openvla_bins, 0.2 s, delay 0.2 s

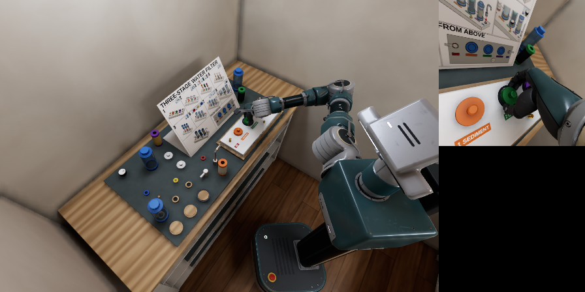R 148 -136 1178, -1 55 83, -14 -82 55, 41, tips 14 19 124, 23 75 125, 6 75 123, -10 40 62, -21 39 56. Base. Camera 954, 0 -57 -82

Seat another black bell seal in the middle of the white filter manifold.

126 118 112 128 128 128 78 127 123 129 128 130 129 128 130 128 128 128 128 128 128 127 128 128 128
